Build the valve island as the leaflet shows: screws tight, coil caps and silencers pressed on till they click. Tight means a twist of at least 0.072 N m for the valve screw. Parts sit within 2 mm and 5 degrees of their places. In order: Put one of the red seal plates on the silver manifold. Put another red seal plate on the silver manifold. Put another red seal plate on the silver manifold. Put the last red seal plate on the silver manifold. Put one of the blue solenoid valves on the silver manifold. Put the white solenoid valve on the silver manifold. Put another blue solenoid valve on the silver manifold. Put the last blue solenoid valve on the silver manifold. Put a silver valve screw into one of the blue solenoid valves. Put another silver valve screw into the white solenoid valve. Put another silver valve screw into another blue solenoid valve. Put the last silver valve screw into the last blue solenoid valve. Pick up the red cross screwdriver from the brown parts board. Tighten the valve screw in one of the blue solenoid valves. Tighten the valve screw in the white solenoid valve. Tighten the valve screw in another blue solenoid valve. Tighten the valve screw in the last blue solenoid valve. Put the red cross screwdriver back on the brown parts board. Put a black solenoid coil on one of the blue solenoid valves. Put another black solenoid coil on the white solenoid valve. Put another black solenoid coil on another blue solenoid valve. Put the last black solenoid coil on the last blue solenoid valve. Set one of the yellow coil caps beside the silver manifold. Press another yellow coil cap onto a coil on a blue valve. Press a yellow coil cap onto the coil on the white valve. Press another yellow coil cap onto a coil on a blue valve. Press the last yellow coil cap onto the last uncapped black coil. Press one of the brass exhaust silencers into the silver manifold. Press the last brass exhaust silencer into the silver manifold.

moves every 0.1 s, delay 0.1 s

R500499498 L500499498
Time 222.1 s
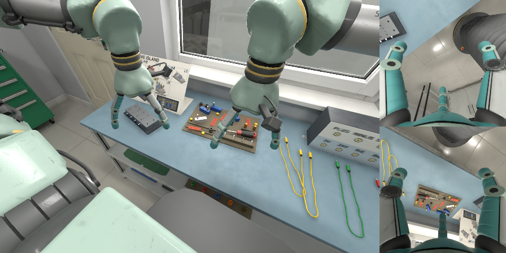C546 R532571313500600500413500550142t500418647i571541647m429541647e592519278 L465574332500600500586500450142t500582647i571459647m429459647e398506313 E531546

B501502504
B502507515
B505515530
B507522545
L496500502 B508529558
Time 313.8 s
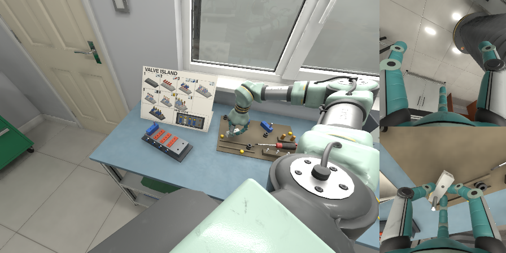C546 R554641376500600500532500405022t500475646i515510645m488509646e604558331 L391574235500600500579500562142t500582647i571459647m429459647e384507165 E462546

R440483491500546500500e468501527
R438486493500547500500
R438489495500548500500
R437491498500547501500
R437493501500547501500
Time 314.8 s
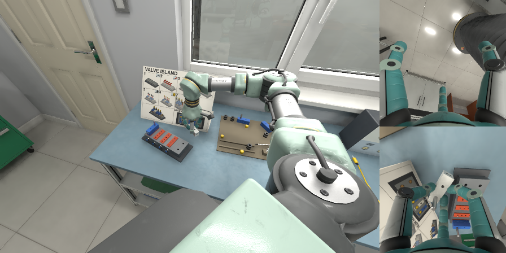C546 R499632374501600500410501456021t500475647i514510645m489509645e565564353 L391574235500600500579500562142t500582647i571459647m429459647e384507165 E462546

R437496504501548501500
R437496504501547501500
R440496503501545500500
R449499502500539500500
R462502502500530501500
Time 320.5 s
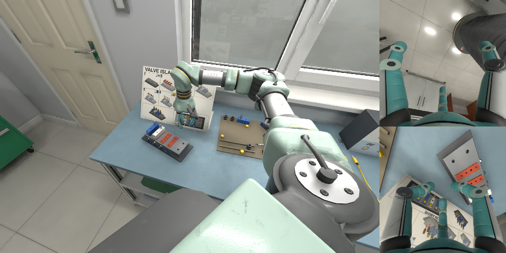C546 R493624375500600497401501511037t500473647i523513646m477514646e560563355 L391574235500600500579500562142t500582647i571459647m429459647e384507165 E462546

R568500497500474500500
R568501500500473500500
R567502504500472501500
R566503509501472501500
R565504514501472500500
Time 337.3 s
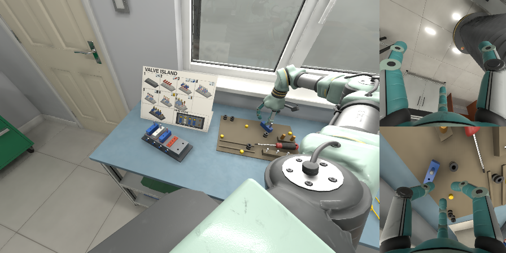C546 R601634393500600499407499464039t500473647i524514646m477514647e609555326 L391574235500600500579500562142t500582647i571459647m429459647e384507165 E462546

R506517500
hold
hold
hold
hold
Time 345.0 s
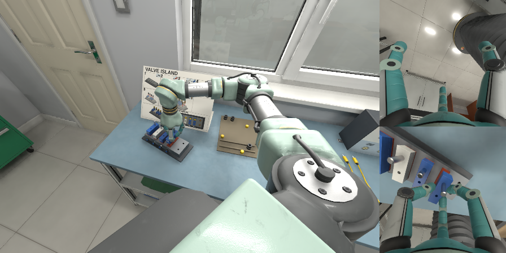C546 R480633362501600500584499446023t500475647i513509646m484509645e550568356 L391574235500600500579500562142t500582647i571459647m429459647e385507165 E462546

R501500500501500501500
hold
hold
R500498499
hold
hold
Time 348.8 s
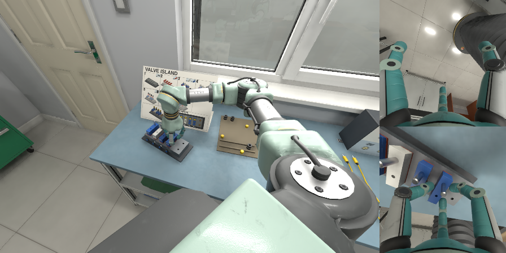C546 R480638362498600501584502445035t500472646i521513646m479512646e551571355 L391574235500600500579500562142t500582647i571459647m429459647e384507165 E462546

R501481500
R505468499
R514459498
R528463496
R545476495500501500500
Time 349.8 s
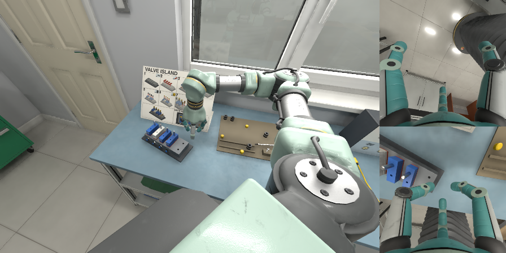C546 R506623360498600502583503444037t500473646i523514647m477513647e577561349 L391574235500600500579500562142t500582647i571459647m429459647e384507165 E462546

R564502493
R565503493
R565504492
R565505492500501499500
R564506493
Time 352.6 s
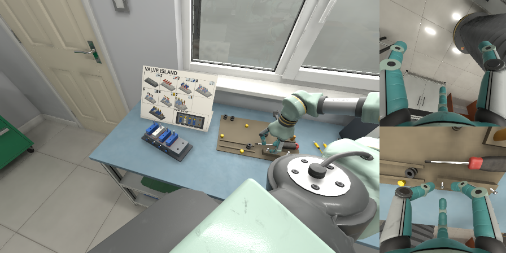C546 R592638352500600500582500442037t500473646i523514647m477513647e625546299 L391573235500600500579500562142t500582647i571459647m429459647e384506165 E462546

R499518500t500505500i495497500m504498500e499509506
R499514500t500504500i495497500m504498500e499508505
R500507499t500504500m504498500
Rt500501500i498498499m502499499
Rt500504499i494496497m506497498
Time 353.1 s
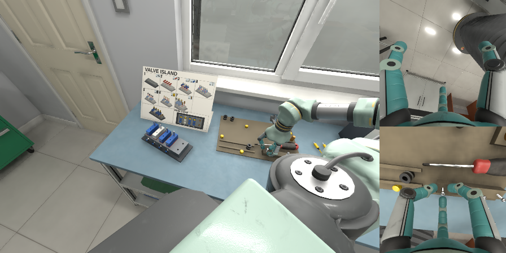C546 R592645353500600500581500442023t500480646i516510647m483510647e624549302 L391574235500600500579500562142t500582647i571459647m429459647e383507165 E462546

Rt500501500i498499499m502499500
R500499499t500504499i495497498m505497498
Rt500500501i503502501m499500501
hold
Rt500502501i499500502m501499502
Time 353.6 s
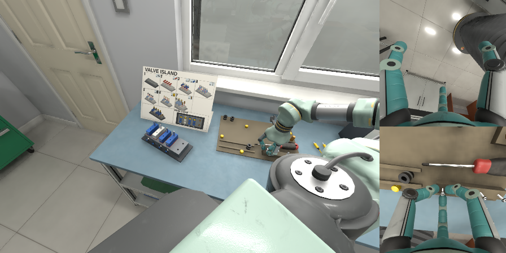C546 R592645352500600500582500442015t500483646i513507645m487508646e624549302 L391574235500600500579500562142t500582647i571459647m429459647e383507166 E462546

Rt500505500m503498501
Rt500506500i496498500m504498500
Rt500506500i495497500m505497500
Rt500505500i495497500m505497500
Rt500506500i495497500m505497500
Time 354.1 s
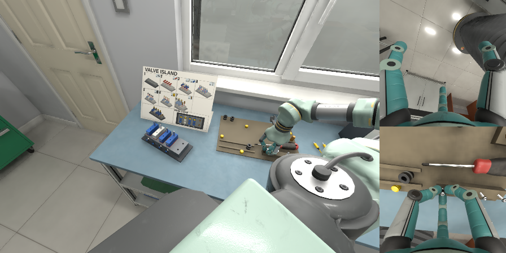C546 R592645352500600500582500442007t500489647i510506647m489506647e624549302 L391574235500600500579500562142t500582647i571459647m429459647e383507166 E462546

Rt500506499i495497499m506497499
Rt500503498i496497497m505498497
Rt500505496i492495494m509495494
Ri491494493m509495493
Rt500506497i491495495m508495495
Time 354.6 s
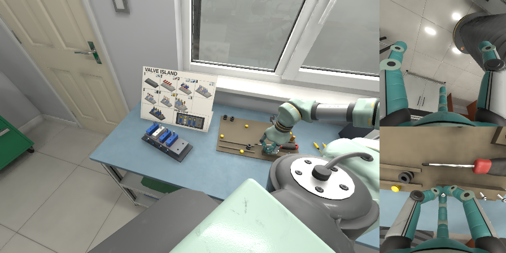C546 R592645352500600500582500442000t500492646i507504646m493504647e624549302 L391574235500600500579500562142t500582647i571459647m429459647e383507166 E462546

Ri492496495m508496495
R500496499
R499485499
R496473500
R482466502500502500500
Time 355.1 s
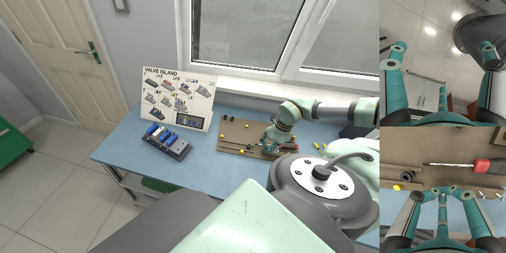C546 R591643352500600500582500442000t500493646i507504646m493503646e624549301 L391574235500600500579500562142t500582647i571459647m429459647e383507165 E462546

R465468505500504500500
R449474509500506500500
R442480511500507500500
R438484511500508500500
R438485511500508500500
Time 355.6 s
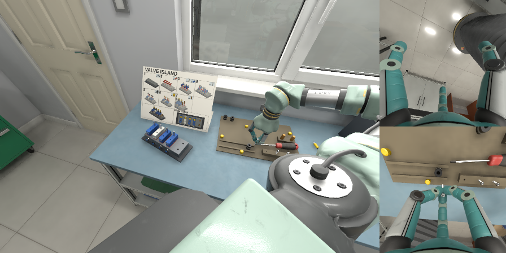C546 R573631356500600500577500436000t500493646i507504646m493503646e621549308 L391574235500600500579500562142t500582647i571459647m429459647e383507166 E462546

R438485510500508500500
R438485510500508500500
R437486510500508500500
R437487511500507501500
R437488511500507501500
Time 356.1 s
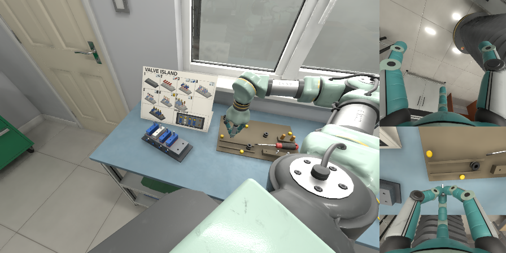C546 R544625361500600500568500427000t500493646i507504646m493503646e608555327 L391574235500600500579500562142t500582647i571459647m429459647e384507165 E462546

R437488511500508500500i492497496e450509542
R437489511501508500500e447506539
R438489511501508500500
R438491510500508500500
R437491511500508500500
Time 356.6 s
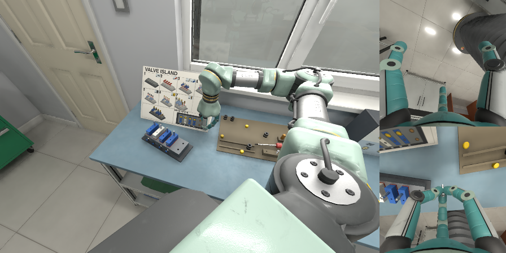C546 R516620366500600500559500419000t500493646i507504646m493504646e586558345 L391574235500600500579500562142t500582647i571459647m429459647e384507165 E462546

R437492511500507500500
R437492511501507501500
R437492511501507501500
R437492511501508501500
R437492511500508500500
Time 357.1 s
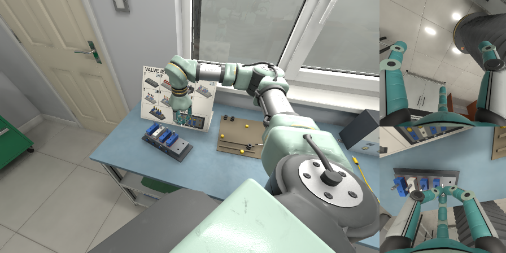C546 R489617371500600500550500413000t500493646i507505646m493504646e558560356 L391574235500600500579500562142t500582647i571459647m429459647e384507165 E462546

R438492510500508500500
R438493510500508500500
R441494510501507501500
R451500509501506501500
R464507506501505501500
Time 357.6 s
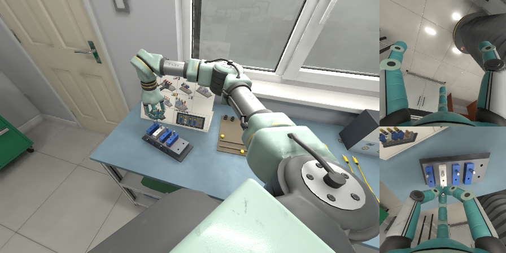C546 R461615376501600499538499408000t500493646i507505646m493504646e528558357 L391574235500600500579500562142t500582647i571459647m429459647e384507165 E462546

R478515504
R488518502
R496520501
R500520500
R501520500
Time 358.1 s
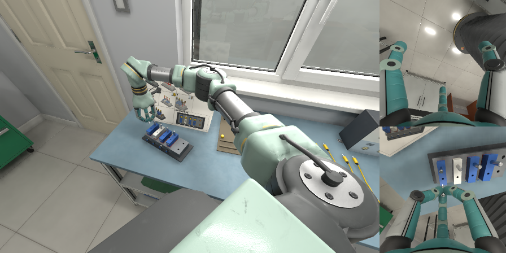C546 R450622378500600500534500406000t500493646i507505646m493504646e516561354 L391574235500600500579500562142t500582647i571459647m429459647e385507165 E462546

R501518500
R501512499
Rt500506497i492495496m508497496
hold
hold
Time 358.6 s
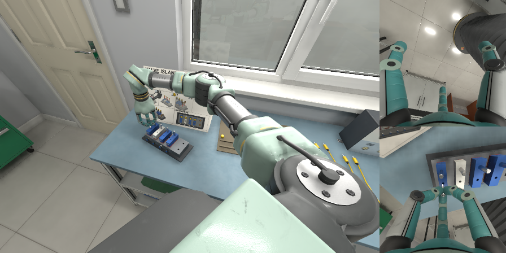C546 R449628378500600500534500406000t500493646i507505646m494504646e516566353 L391574235500600500579500562142t500582647i571459647m429459647e385507165 E462546

hold
hold
R502499500
R503499500
hold
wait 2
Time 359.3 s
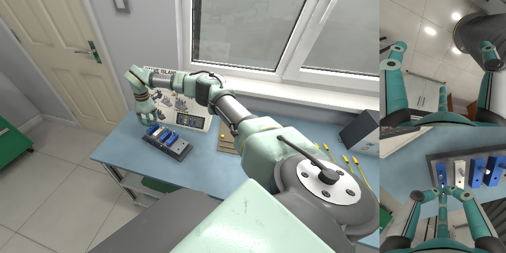C546 R450628378500600500534500406000t500493646i507504647m493504646e517566354 L391574235500600500579500562142t500582647i571459647m429459647e385507165 E462546

R502501499
R502502498
R502502498
R502500499
hold
hold
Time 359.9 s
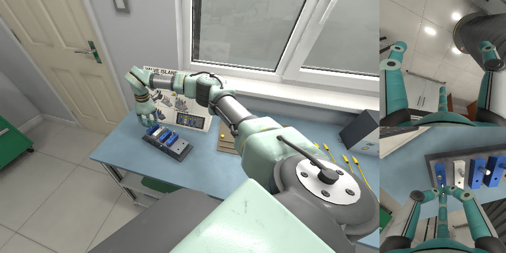C546 R450629378500600500534500406000t500493646i507504647m493504646e517567354 L391574235500600500579500562142t500582647i571459647m429459647e385507165 E462546

hold
hold
hold
R501499499
R500498498
hold
hold
R501499499
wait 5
R501499500t501506497i491496495m507496496
hold
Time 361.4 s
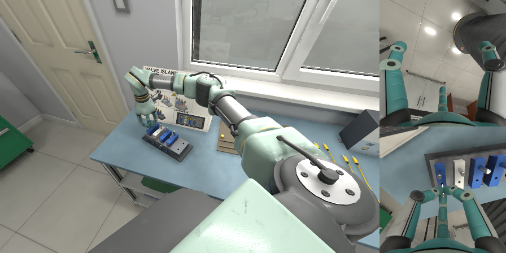C546 R450629378500600500534500406000t500493646i507504647m493504646e517567354 L391574235500600500579500562142t500582647i571459647m429459647e385507165 E462546

hold
hold
R501499500
R501500500
hold
R501501499
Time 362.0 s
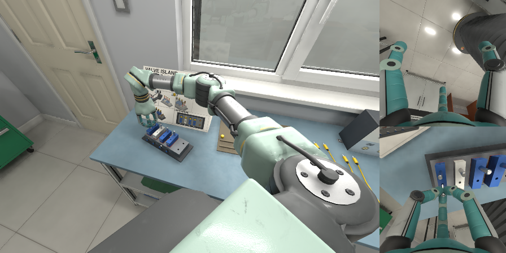C546 R450630378500600500534500406000t500493646i507505647m493504646e516567353 L391574235500600500579500562142t500582647i571459647m429459647e385507165 E462546

R501501499
R501502499
R502503500
R502504500
R502505501
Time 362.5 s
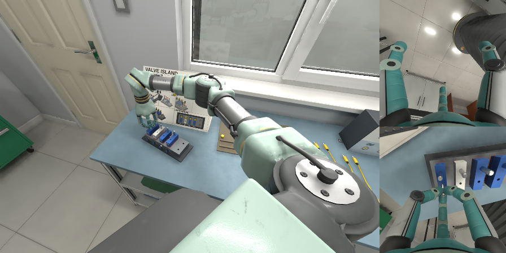C546 R450631378500600500534500406000t500493646i507505647m493504646e516567353 L391574235500600500579500562142t500582647i571459647m429459647e385507165 E462546

R501505501
R501506500
R501506500
R502505500
hold
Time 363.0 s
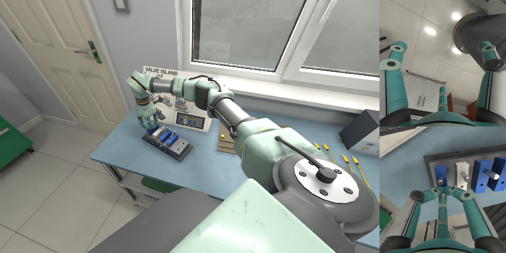C546 R450634378500600500534500406000t500493646i507505647m493504646e516569353 L391574235500600500579500562142t500582647i571459647m429459647e385507165 E462546

hold
Rt501506497i492494495
hold
hold
Rt500503498i495497497m504498498
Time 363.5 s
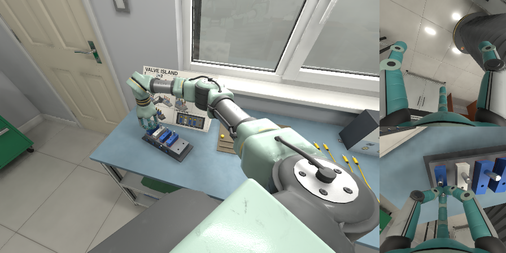C546 R450635378500600500534500406000t500493646i507504647m493504646e516570353 L391574235500600500579500562142t500582647i571459647m429459647e385507165 E462546

Rt500501500i499500500m501500500
Rt500499500i501501500m499501500
Rt500497500i502502500m498501500
Rt500496499i503502499m497502499
Rt500494500i505503500m495503500
Ri504502500
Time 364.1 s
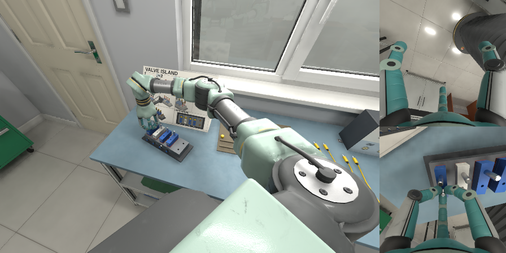C546 R450635378500600500534500406005t500490646i509506647m491505647e516570353 L391574235500600500579500562142t500582647i571459647m429459647e385507165 E462546

hold
hold
Rt500499500
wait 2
R501493500
R501480500
R505467499
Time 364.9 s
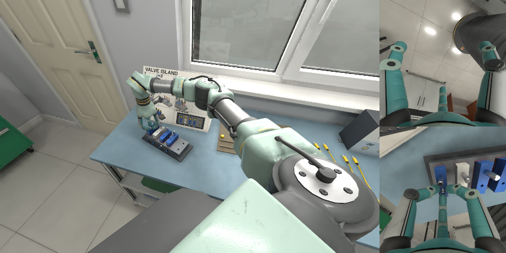C546 R450634378500600500534500406015t500484646i513508647m487508647e516569353 L391574235500600500579500562142t500582647i571459647m429459647e385507165 E462546

R514460496
R529465494
R546478491500501499500
R558492489
R563499488
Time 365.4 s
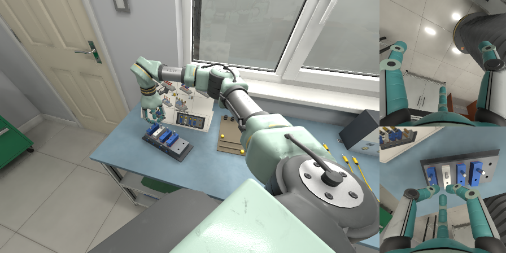C546 R461620377500600501534501406015t500484646i513508647m487508647e527561356 L391574235500600500579500562142t500582647i571459647m429459647e385507165 E462546

R564501488
R563501487499501500500
R563501487
R563501487
R563501487
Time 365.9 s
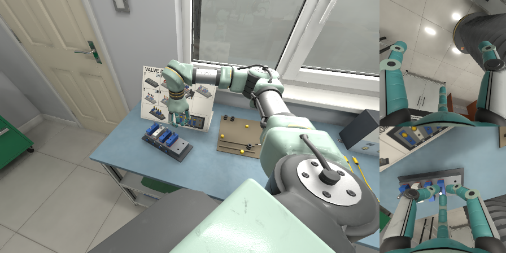C546 R489621371500600501533501405015t500484646i513508647m487508647e556562356 L391574235500600500579500562142t500582647i571459647m429459647e384507165 E462546

R563502487
R562502487
R562502487500501500500
R562503487
R563503487
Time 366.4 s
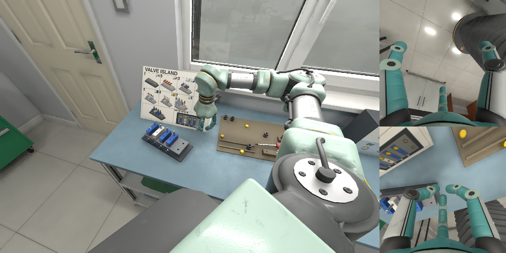C546 R518622366500600501532501405015t500484646i513508647m487508647e583560347 L391574235500600500579500562142t500582647i571459647m429459647e384507165 E462546

R563504487
R562504487499501499500
R562505487
R562506487
R562506487
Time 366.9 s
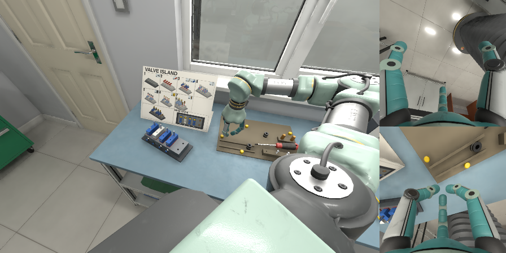C546 R546625361500600500531500405015t500484646i513508647m487508647e605556330 L391574235500600500579500562142t500582647i571459647m429459647e384507165 E462546

R562507487
R562507487500501500500
R562508487
R562508487
R561508487e517487461
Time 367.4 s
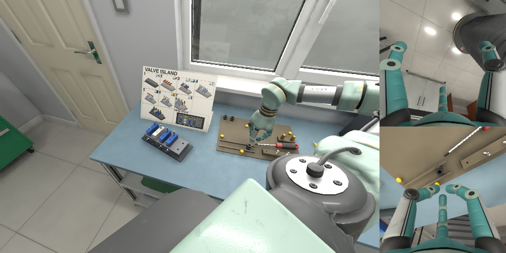C546 R574629356500600500530500405015t500484646i513508647m487508647e620547310 L391574235500600500579500562142t500582647i571459647m429459647e384507165 E462546

R561508487e514491464
R560508488501501500500e512494466
R552511489
R534517492
R515518496
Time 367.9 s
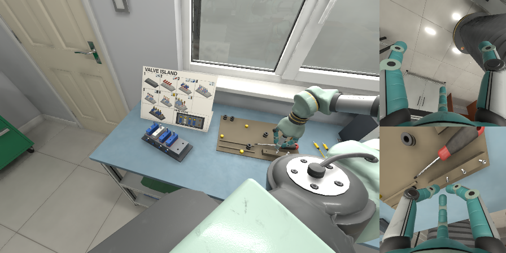C546 R601634351500600500529500404015t500484646i513508647m487508647e626543294 L391574235500600500579500562142t500582647i571459647m429459647e383507166 E462546

R504512499
hold
hold
hold
hold
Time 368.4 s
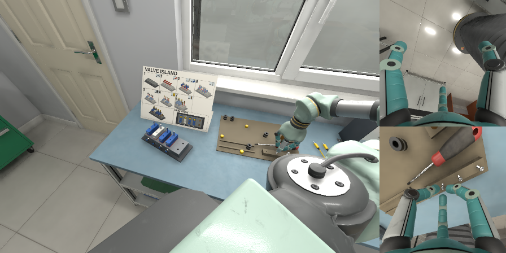C546 R603638350500600500529500404015t500484646i513508647m487508647e626544294 L391574235500600500579500562142t500582647i571459647m429459647e383507166 E462546

hold
R499498498
R498498498
hold
hold
hold
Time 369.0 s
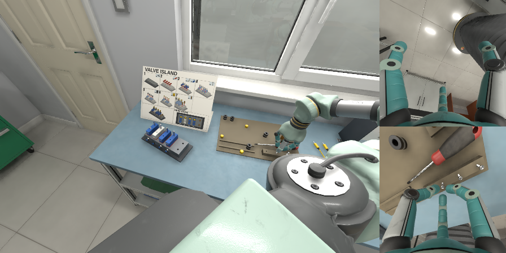C546 R602638350500600500529500404015t500484646i513508647m487508647e626544294 L391574235500600500579500562142t500582647i571459647m429459647e383507166 E462546

R500508498t500498500i502501500m498501500
R499516498
R499519498499499500500
R499515499
R499508499500500500500
hold
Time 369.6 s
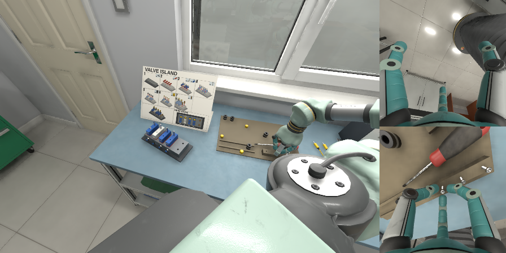C546 R602643350500600500530500405018t500483646i515509647m485509647e626546297 L391574235500600500579500562142t500582647i571459647m429459647e383507166 E462546

hold
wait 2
R500499499
hold
Rt500504500i497498500m504497500
Rt500505500i496497500m505497500
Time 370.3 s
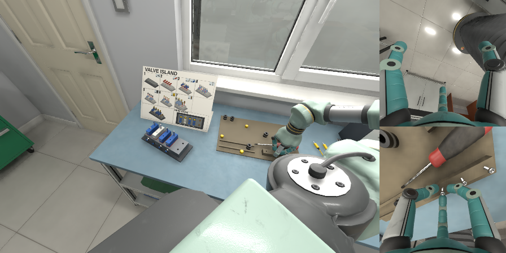C546 R602645350500600500529500404018t500483647i515509647m485509647e626546297 L391574235500600500579500562142t500582647i571459647m429459647e383507166 E462546

Rt500505500i496497500m505497500
Rt500505500i495497500m505497500
Rt500505500i495497500m505497500
Rt500505500i495497500m506497499
Rt500505500i495497500
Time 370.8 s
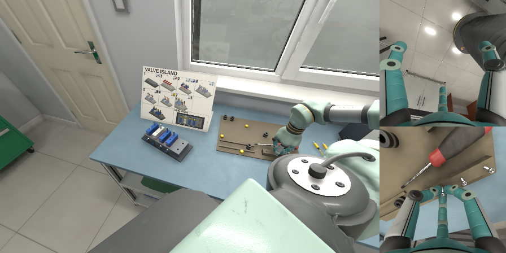C546 R602645350500600500529500404003t500491647i509505647m492504647e626546297 L391574235500600500579500562142t500582647i571459647m429459647e383507166 E462546

Rt500502498i496498497m504498497
Rt500505496i492495494m508495495
Rt500506496i491495493m509495494
Rt500505497i493496495m506496496
Rt500504498i495497497m505497497
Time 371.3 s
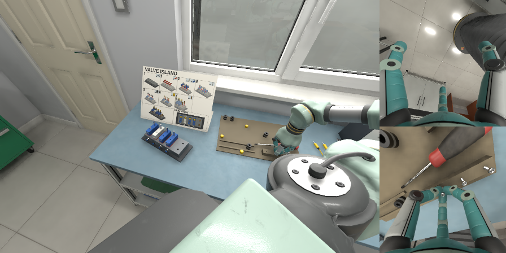C546 R602645350500600500529500404000t500492646i507504646m494503646e626546297 L391574235500600500579500562142t500582647i571459647m429459647e383507166 E462546

Rm504498498
hold
hold
R500485499
R498472499e503493489
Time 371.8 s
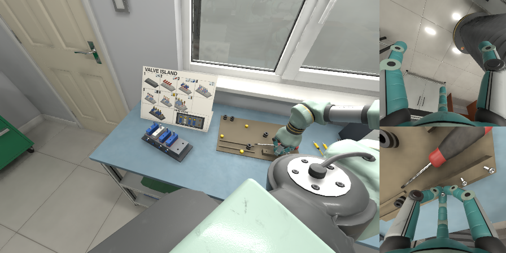C546 R602645350500600500529500404000t500492646i508504646m494503646e626546297 L391574235500600500579500562142t500582647i571459647m429459647e383507166 E462546

R488462501e502492491
R474462503
R457470506500499500500
R445480508t500505498i493495496m506496497
R439487510m506496496
